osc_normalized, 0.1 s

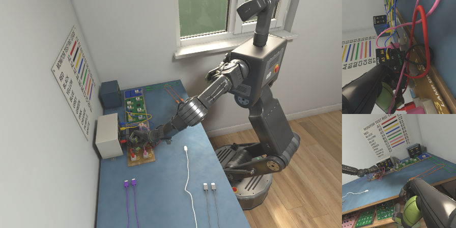R 275 1 134, -49 72 -50, 82 57 0, 9, tips 18 30 106, 18 64 108, 7 43 74, -10 40 66, -21 39 59. L 340 667 52, 26 83 -50, -96 26 -6, 2, tips 16 -34 107, 19 -56 109, 7 -45 62, -10 -43 56, -22 -42 51. Base. Camera -378 1005 898, 56 -52 -65, -72 -68 -9

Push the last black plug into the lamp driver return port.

[0.000, 0.000, 0.000, 0.000, 0.000, 0.000, 0.81, 0.000, 0.000, 0.000, 0.000, 0.000, 0.000, 0.000, 0.000, 0.000, 0.000, 0.000, 0.000, 0.000, 0.000, 0.000, 0.000, 0.000, -0.005, 0.000, 0.000, 0.000, 0.99, 0.000, 0.000, 0.000, 0.000, 0.000, 0.000, 0.000, 0.000, 0.000, 0.000, 0.000, 0.000, 0.000, 0.000, 0.000, 0.000, 0.000, 0.000]
